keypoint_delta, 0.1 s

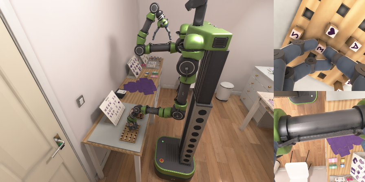R 209 244 1182, 0 100 0, -98 0 22, 126, tips 0 -75 146, 12 74 147, -12 74 147. L -72 989 834, 5 100 -1, -98 5 -20, 0, tips 0 14 145, 12 -11 144, -12 11 129. Base. Camera 1831, -2 56 83, 100 3 0

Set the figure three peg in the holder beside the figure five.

R500500500 L500500500t500493498i500507497m500501500 B500500500
